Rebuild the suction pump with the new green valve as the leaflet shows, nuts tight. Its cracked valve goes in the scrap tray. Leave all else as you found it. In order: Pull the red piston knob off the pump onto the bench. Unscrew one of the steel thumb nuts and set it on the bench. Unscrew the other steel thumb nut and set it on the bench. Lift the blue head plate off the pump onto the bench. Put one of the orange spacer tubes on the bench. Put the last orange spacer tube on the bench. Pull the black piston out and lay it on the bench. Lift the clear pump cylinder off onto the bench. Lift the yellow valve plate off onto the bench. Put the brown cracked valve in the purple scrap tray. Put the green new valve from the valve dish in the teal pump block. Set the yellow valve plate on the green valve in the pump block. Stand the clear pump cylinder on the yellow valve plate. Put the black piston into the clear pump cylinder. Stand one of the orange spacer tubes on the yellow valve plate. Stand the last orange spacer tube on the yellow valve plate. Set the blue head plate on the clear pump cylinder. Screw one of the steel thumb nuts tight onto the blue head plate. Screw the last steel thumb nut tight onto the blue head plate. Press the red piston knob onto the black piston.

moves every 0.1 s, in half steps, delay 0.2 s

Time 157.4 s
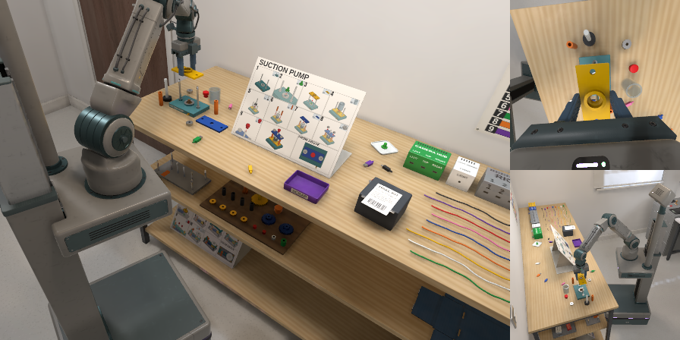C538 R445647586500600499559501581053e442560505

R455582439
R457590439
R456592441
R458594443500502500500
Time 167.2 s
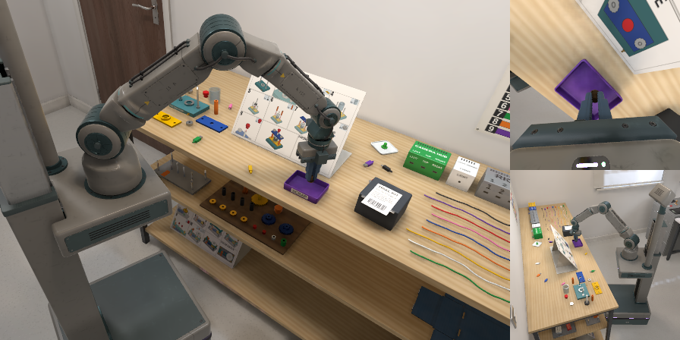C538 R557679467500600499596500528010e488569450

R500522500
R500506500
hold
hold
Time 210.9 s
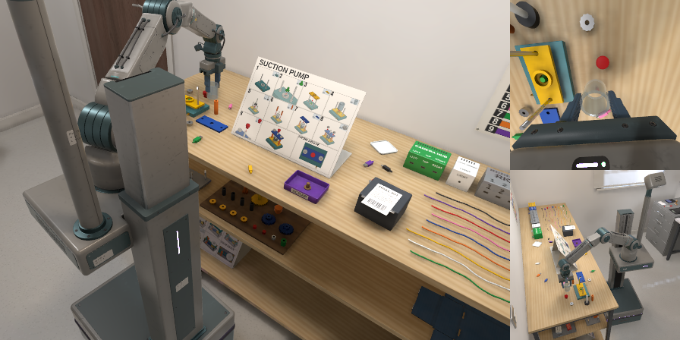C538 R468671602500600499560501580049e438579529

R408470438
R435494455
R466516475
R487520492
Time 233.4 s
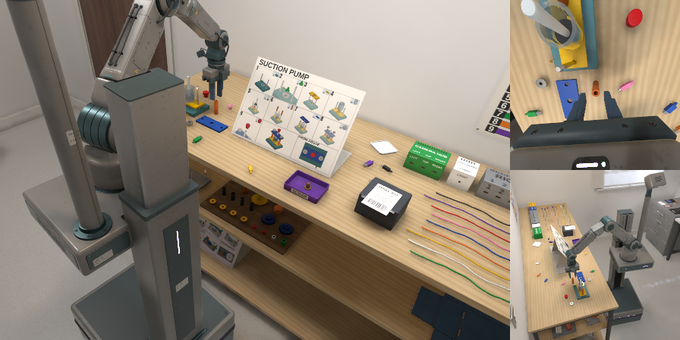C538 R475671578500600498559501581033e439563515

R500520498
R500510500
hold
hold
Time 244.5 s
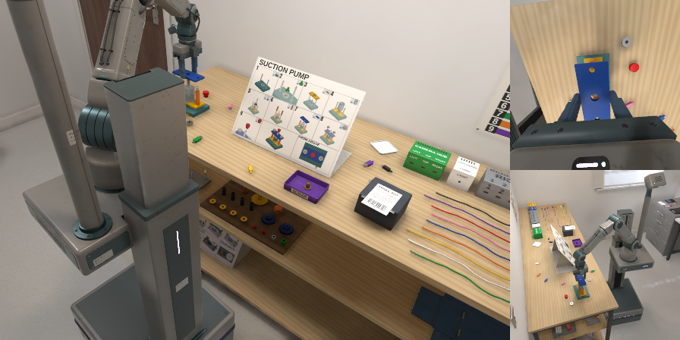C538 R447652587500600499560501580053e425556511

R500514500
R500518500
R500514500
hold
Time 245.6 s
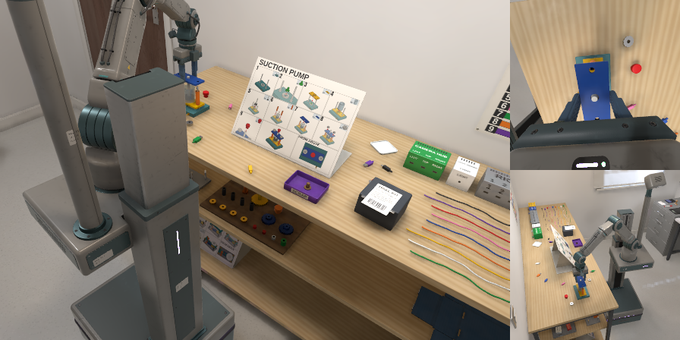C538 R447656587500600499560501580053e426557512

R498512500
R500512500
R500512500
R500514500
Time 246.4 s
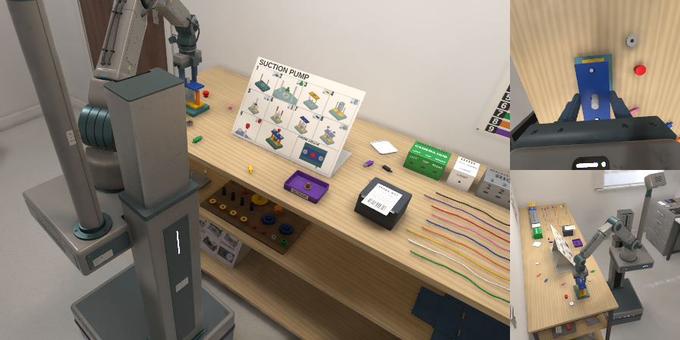C538 R447662587500600499560501580053e426558514

hold
hold
hold
R500500500500500500500
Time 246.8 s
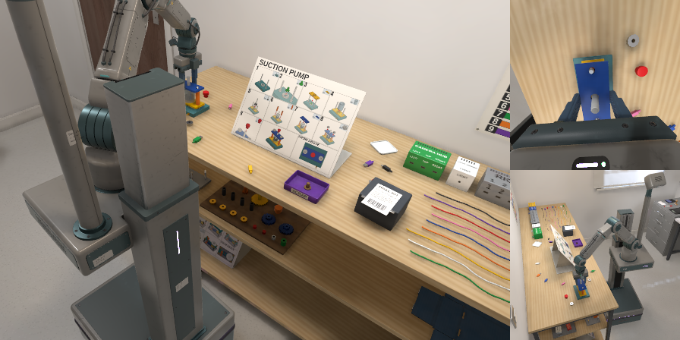C538 R446664587499600500560501580053e426559515

hold
hold
hold
R500500500500500500512
hold
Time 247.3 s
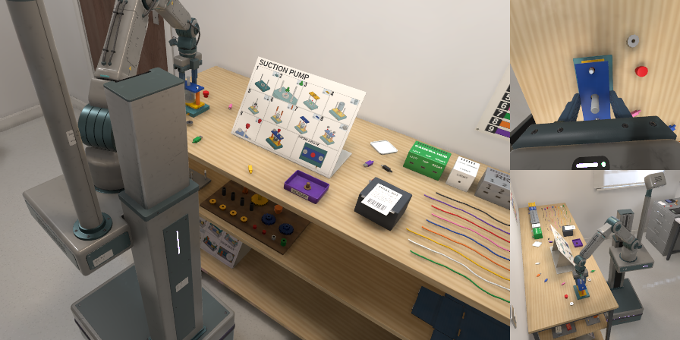C538 R446664587499600500560501580053e426559515

hold
hold
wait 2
R500466500498488498500
R499430506498470498500
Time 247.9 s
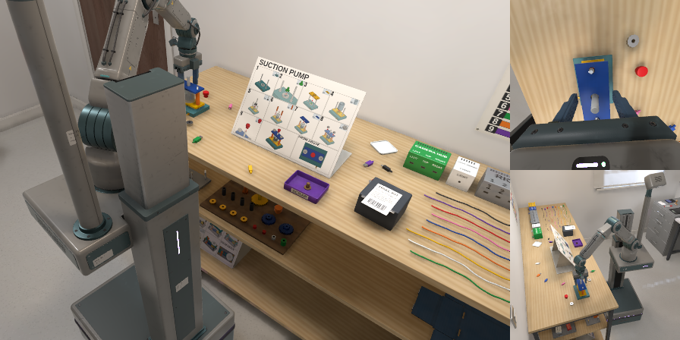C538 R446664587499600500560501580065e426559515

R496414532500446500500
R492426564500428502477
R489476593500424502500
R486526609500428500500
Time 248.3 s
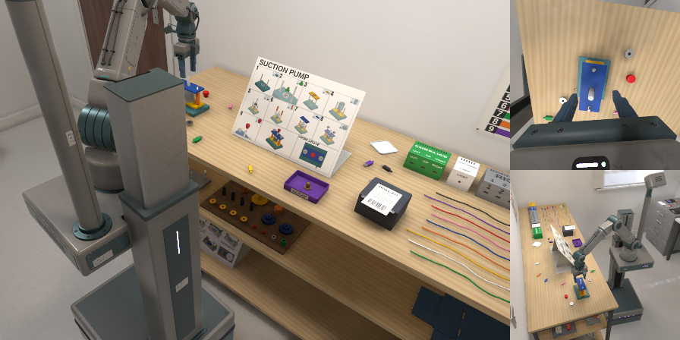C538 R446649592500600499534501594065e427557512

R486566605500430500500
R487588591502432500500
R492606566502438500500
R494612544502448500500
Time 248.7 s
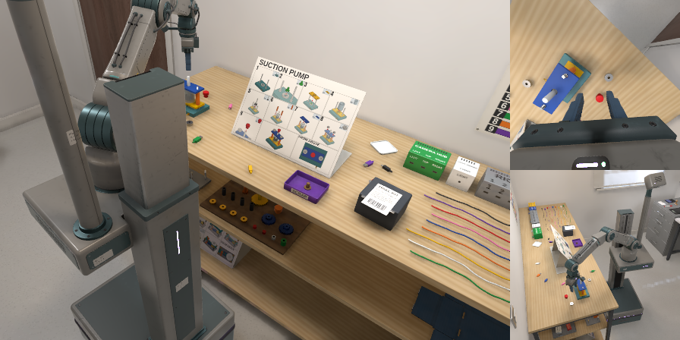C538 R443656613500600498480502598042e430574527

R496594522502462500500
R499564508502474500500
R500534500502484500500
R500516500
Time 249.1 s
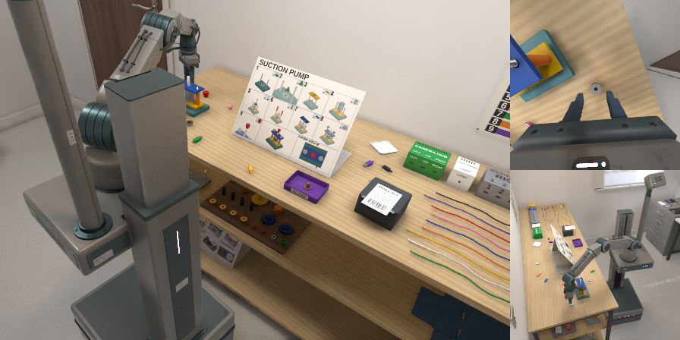C538 R442677621500600498448501585042e432593538

R500506500500498500500
hold
hold
hold
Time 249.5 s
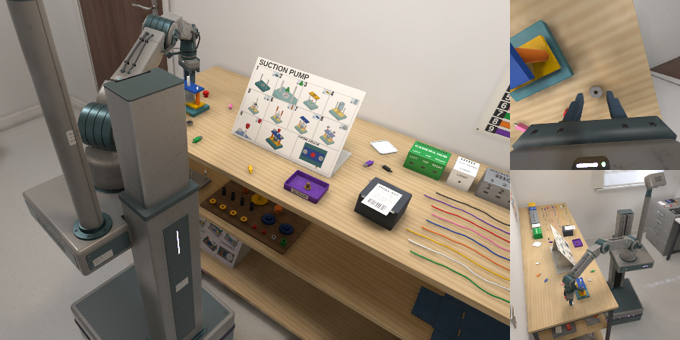C538 R442680621500600498443501582042e432596538

R500520500
R500538500
R500540500
R500526500
R500514500
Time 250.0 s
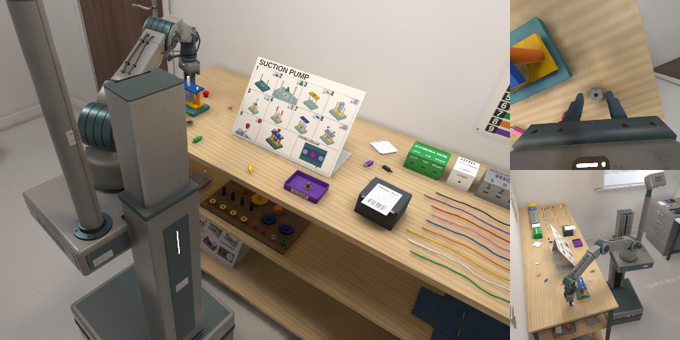C538 R442684621500600498444501583042e433598539

R500508500
hold
R500502500500500500460
R500502500500500500460
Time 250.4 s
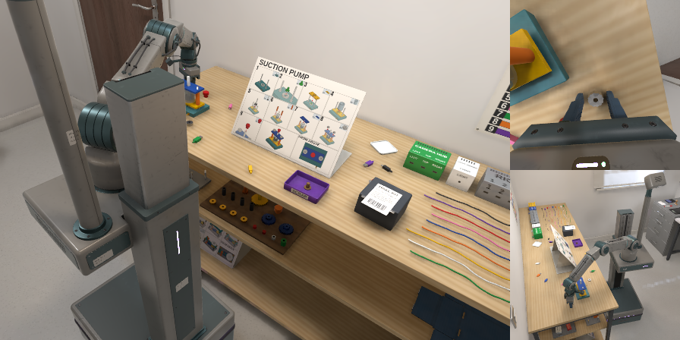C538 R442688621500600498444501583042e433600540

R500502500500500500460
hold
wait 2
R499464496500486500500
R498426491500470500500
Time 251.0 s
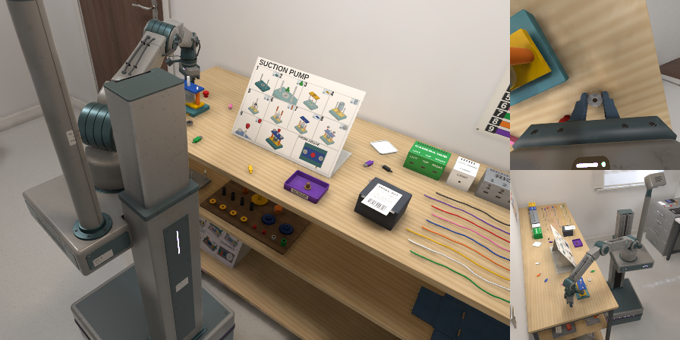C538 R442688622500600499444501583026e433600540

R496394479500456500500
R493388462500444500500
R486390443500432502500
R484400424500426502500
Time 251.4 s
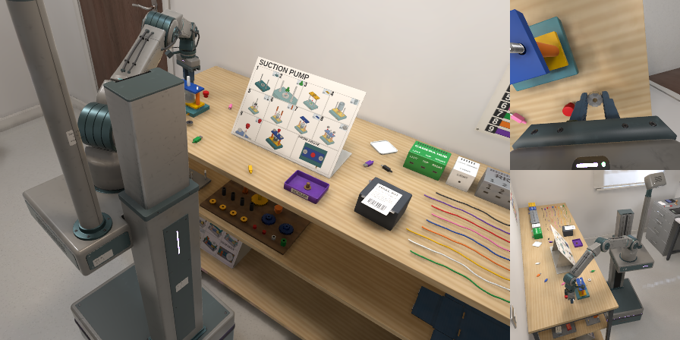C538 R442675619500600499428501570026e433590536

R481410415500428502500
R479424415498436500500e523418419
R484460434498448500500e546458441
R491496460498462502500e565498467
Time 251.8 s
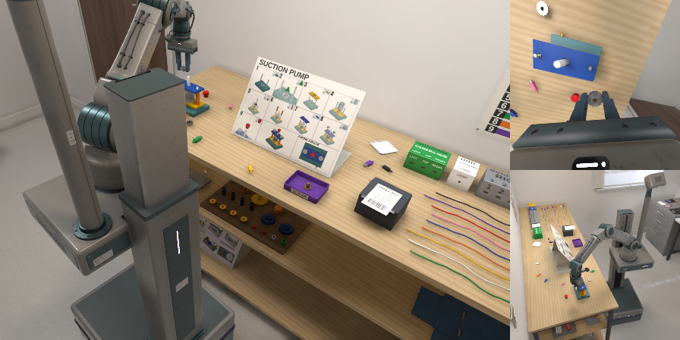C538 R438653605500600499403500525026e436568521

R497512485498480502500e553516490
R501508496e527512497
Re510506500
hold
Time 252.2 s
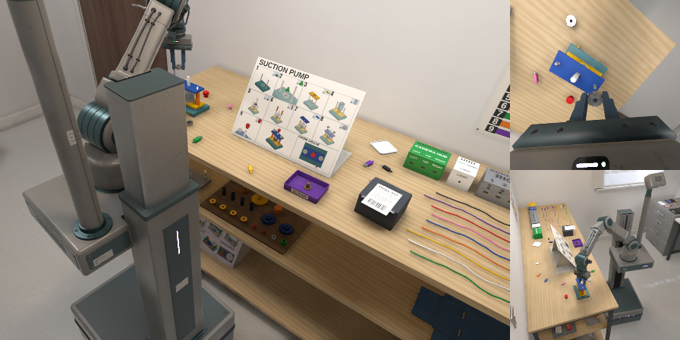C538 R436649595500600498400500496026e446564512

R500500502
hold
hold
hold
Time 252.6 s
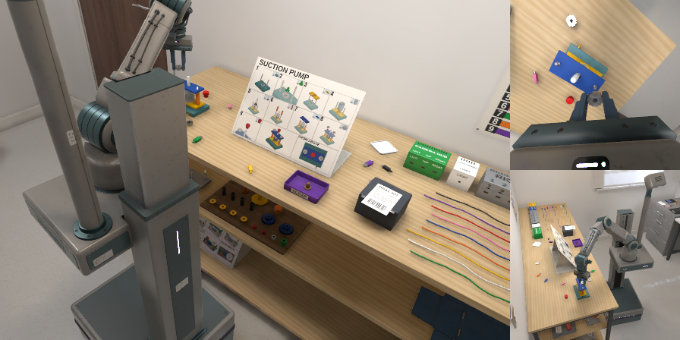C538 R436649595500600498400500495026e448565513

hold
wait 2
R500514498e512508500
R502528498e522516504
R502534500e519516506
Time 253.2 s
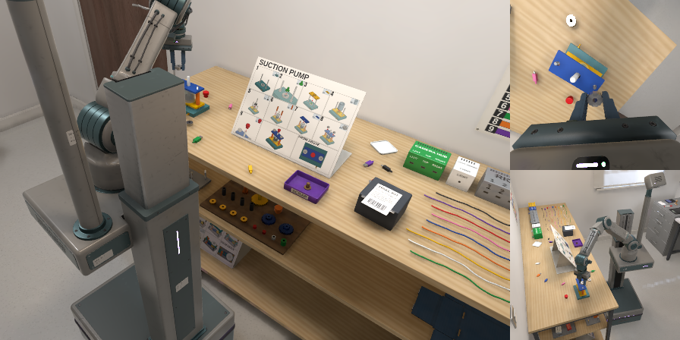C538 R436649595500600498400500496026e448565513

R500532500
R498526500
R500520500
R500512500
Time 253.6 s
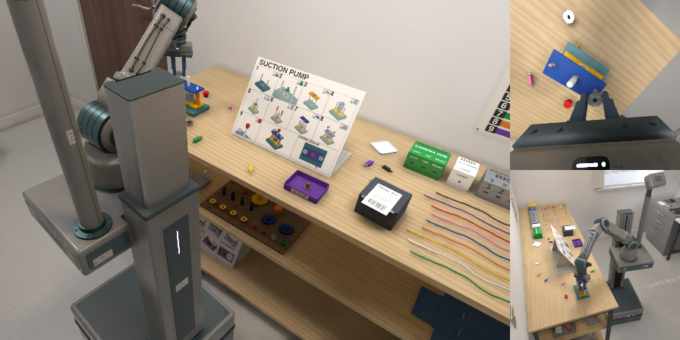C538 R436657595500600498400500496026e451568514

R498510500
R498512500
R500512500
R502508500
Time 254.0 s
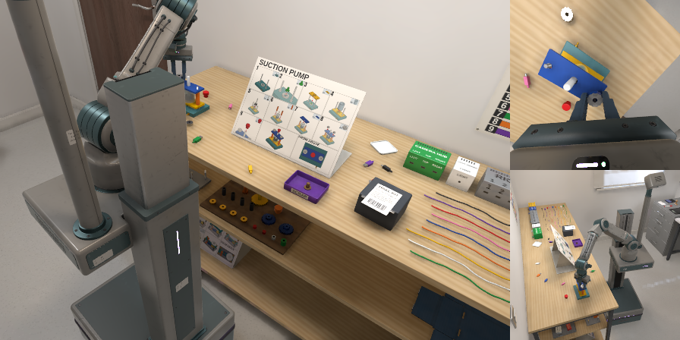C538 R436659595500600498400500496026e451569515

hold
hold
R502502500500548500500
R502502500500598500500
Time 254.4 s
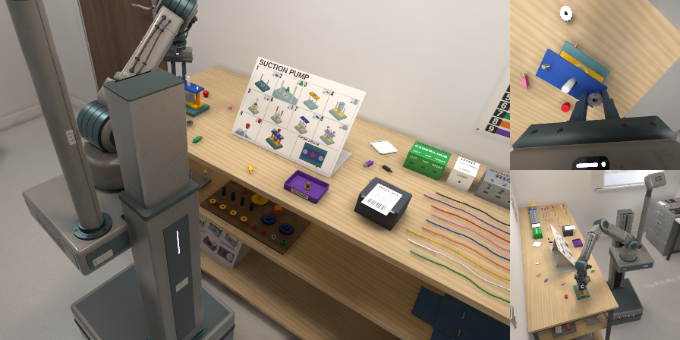C538 R436661595500600498400500495026e452570516

R502502500500616498500
R502502500500618498500
R502502500498618498500
R502502500498618498500
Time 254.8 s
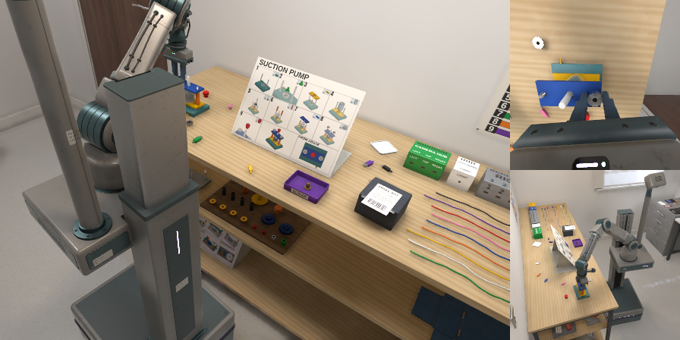C538 R436661595499600499419500559026e447567516

R502502500498618498500
R502502500498618498500
R502502500498618498500e471494505
R502502500498618498500
